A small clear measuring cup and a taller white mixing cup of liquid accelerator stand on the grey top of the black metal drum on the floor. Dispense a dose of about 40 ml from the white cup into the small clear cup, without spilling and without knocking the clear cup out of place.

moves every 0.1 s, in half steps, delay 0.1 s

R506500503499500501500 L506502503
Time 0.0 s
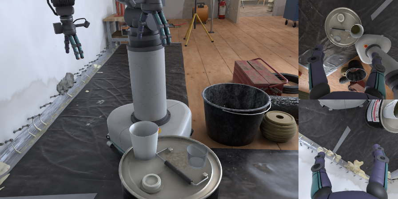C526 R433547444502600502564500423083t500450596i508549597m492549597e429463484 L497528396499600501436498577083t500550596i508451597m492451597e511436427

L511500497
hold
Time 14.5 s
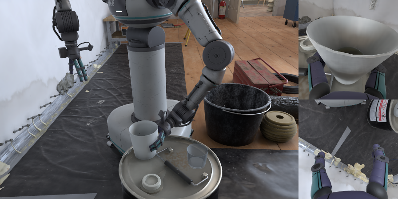C526 R434566443501600501564500423083t500450596i508549597m492549597e429482484 L491609406424526440438500579072t500547597i508463597m492464597e552550434

L520466503516500510500
L527478504521500516500
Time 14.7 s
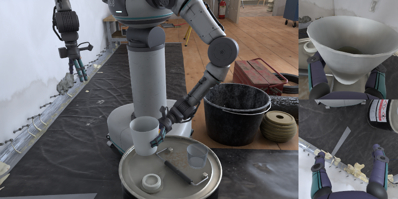C526 R434566443501600501564500423083t500450596i508549597m492549597e429482485 L492605407424526440437496578073t500548597i508463598m492464597e556547434

L533488504524498518500t500491502i500513500
L535492504525496517500
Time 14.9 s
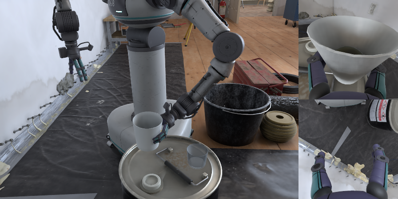C526 R434566443501600501564500423083t500450596i508549597m492549597e429482485 L494602407422526443438487577073t500548597i508463598m492465597e559544433

L538494504525498517500
L538496504527498518500
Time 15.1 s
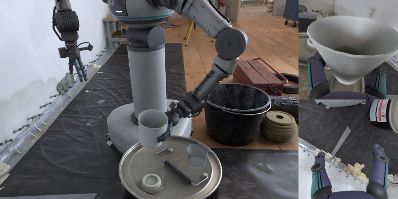C526 R434566443501600501564500423083t500450596i508549597m492549597e429482485 L497600407421527444438475575072t500547596i508464598m492465598e561541431

L540500506527498518500
L541500504525498517500
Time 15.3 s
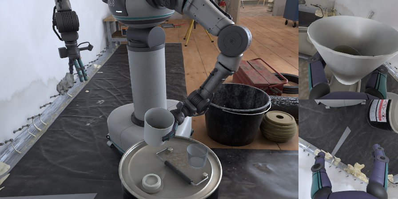C526 R434566443501600501564500423083t500450596i508549597m492549597e429482485 L501600408420527447440464572071t500547596i508464598m492465598e562539430

L544500504525496517500
L542502506525496517500
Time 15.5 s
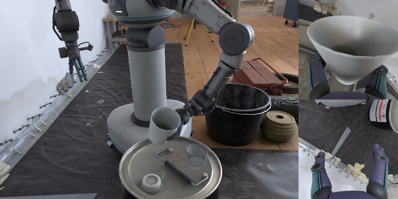C526 R434566443501600501564500423083t500450596i508549597m492549597e429482485 L506599408418527449442453567071t500547596i508464598m492465598e563537429

L544504507525498517500
L545506506525498517500t500482503m500513499
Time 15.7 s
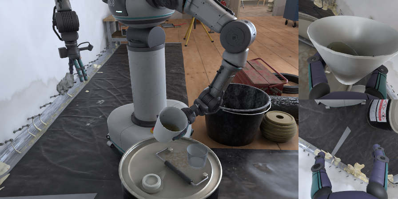C526 R434566443501600501564500423083t500450596i508549597m492549597e429482485 L510599409418527450445444561071t500547596i508464598m492465598e563535429

L541506504521498516500
L533506504518498513500
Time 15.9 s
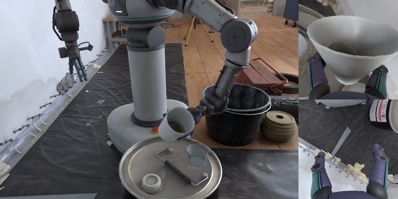C526 R434566443501600501564500423083t500450596i508549597m492549597e429482485 L515599410416526452448435555071t500546596i508464598m492465598e564535429

L518506501
L507506501503500503500t500484501i500514499m500515499
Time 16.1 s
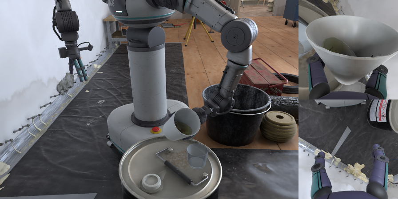C526 R434566443501600501564500423083t500450596i508549597m492549597e429482485 L518599410415525454451428550069t500544597i508463597m492464597e564535429

hold
L501504501500500500500
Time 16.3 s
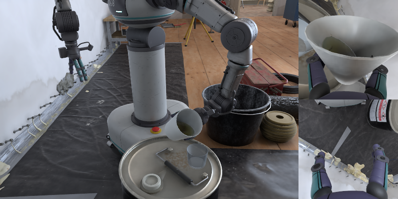C526 R434566443501600501564500423083t500450596i508549597m492549597e429482485 L519600410415525454452427549069t500543597i508463597m492464597e564535429

Lt500484502i500516500m500516500
hold
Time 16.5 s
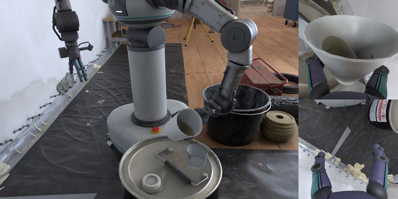C526 R434566443501600501564500423083t500450596i508549597m492549597e429482485 L519600410415525454452427549069t500543596i508463597m492464597e564535429

hold
hold
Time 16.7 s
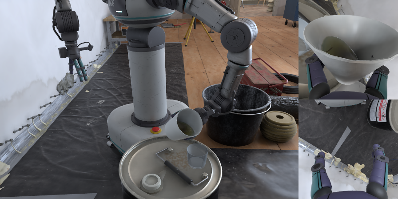C526 R434566443501600501564500423083t500450596i508549597m492549597e429482485 L519600410415525454452427549069t500543596i508463597m492464597e564535429

hold
hold
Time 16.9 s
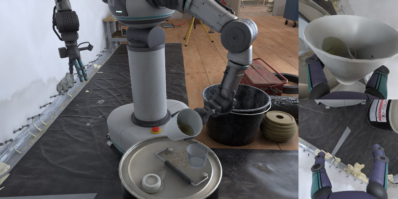C526 R434566443501600501564500423083t500450596i508549597m492549597e429482485 L519600410415525454452427549069t500543596i508463597m492464597e564535429

hold
L503502497504500504500
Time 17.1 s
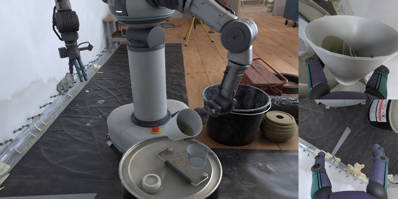C526 R434566443501600501564500423083t500450596i508549597m492549597e429482485 L519600410415525454452427549069t500543596i508463597m492464597e564535429

L503502497510500507500
L503502497514498511500
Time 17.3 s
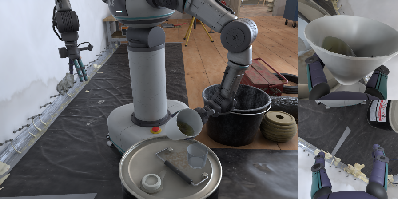C526 R434566443501600501564500423083t500450596i508549597m492549597e429482485 L519600410415525454453426548069t500543596i508463597m492464597e564535429

L503502497516498513500
L503502497514500511500
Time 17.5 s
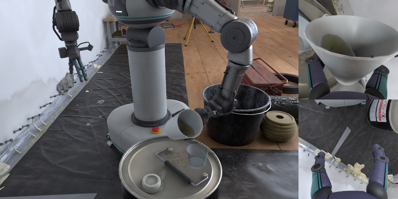C526 R434566443501600501564500423083t500450596i508549597m492549597e429482485 L519599410414524455456422544069t500543596i508463597m492464597e564535429

L503500497513500510500
L504500499510498507500
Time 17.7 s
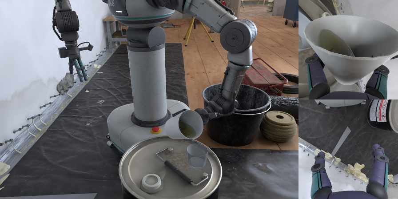C526 R434566443501600501564500423083t500450596i508549597m492549597e429482485 L519599410413523457459418539069t500543596i508463597m492464597e563536429

L504502499508500506500
L504502499508500506500
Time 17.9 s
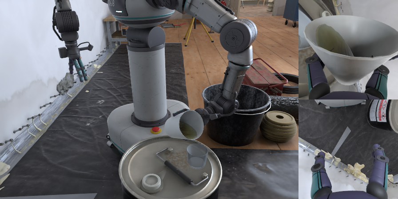C526 R434566443501600501564500423083t500450596i508549597m492549597e429482485 L519599409412522457461415536069t500543596i508463597m492464597e563535429

L503500500508500506500
L503500500507500504500
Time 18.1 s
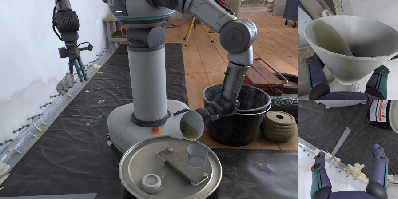C526 R434566443501600501564500423083t500450596i508549597m492549597e429482485 L519599409412522458463413533069t500543596i508463597m492464597e563535429

L501500499504500504500
L501500499503500503500
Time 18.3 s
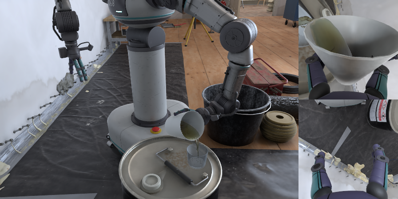C526 R434566443501600501564500423083t500450596i508549597m492549597e429482485 L519598409412521459464412530069t500543596i508463597m492464597e563535428

L503502500503500503500
hold
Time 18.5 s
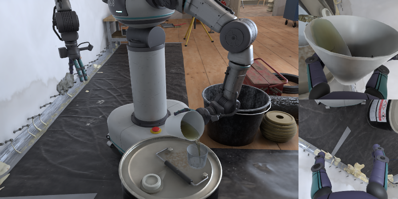C526 R434566443501600501564500423083t500450596i508549597m492549597e429482485 L519598409411521459465411529069t500543596i508463597m492464597e563535428

hold
hold
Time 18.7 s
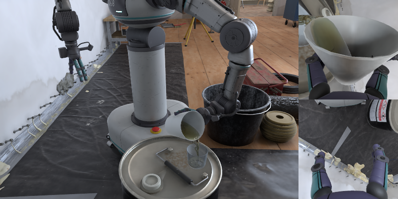C526 R434566443501600501564500423083t500450596i508549597m492549597e429482485 L519598409411521459466410528069t500543596i508463597m492464597e563535428

hold
hold
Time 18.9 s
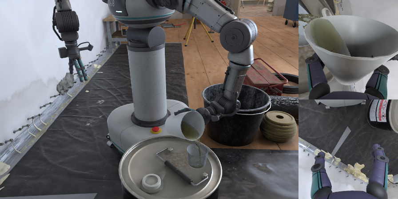C526 R434566443501600501564500423083t500450596i508549597m492549597e429482485 L519598409411521459466410528069t500543596i508463597m492464597e563535428

hold
hold
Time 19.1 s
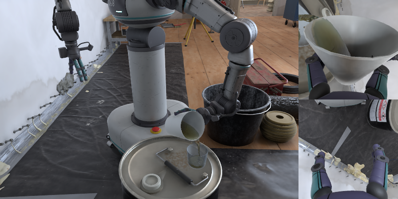C526 R434566443501600501564500423083t500450596i508549597m492549597e429482485 L519598409411521459466410528069t500543596i508463597m492464597e563535428

hold
hold
